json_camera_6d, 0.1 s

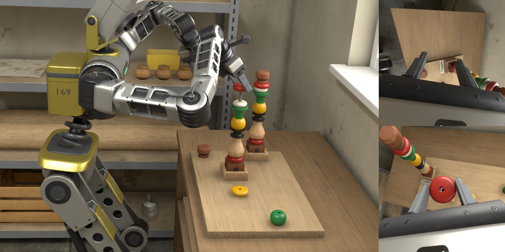R 168 -130 1885, 49 66 57, 47 35 -81, 54. L 60 -196 2161, 37 74 56, 92 -21 -33, 60. Base. Camera 921, 5 -93 -37
{"right": {"position": [0.168, -0.130, 1.885], "rotation": [0.735, -0.664, 0.136, 0.467, 0.351, -0.812], "gripper": 0.054}, "left": {"position": [0.060, -0.196, 2.161], "rotation": [0.125, -0.633, 0.764, 0.920, -0.214, -0.328], "gripper": 0.060}, "base": [0.000, 0.000, 0.000]}

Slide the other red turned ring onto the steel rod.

{"right": {"position": [0.167, -0.121, 1.889], "rotation": [0.736, -0.663, 0.136, 0.466, 0.351, -0.812], "gripper": 0.044}, "left": {"position": [0.060, -0.196, 2.161], "rotation": [0.125, -0.634, 0.763, 0.920, -0.214, -0.329], "gripper": 0.060}, "base": [0.000, 0.000, 0.000]}
